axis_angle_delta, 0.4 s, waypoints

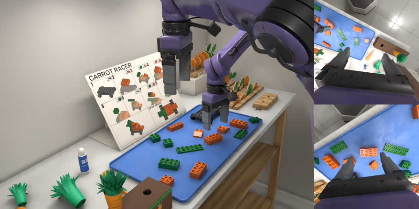R 431 -125 82, 0 -1 -100, 50 87 -1, 78. L 465 161 329, 0 0 -100, 0 100 0, 94. Camera 217 820 574, 39 -83 -40, -91 -41 -5

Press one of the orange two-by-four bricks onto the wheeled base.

right position: 0.5 0.6 -2.8; rotation: 0.06 -0.02 -1.00 5.8
left position: 0.0 0.0 0.0
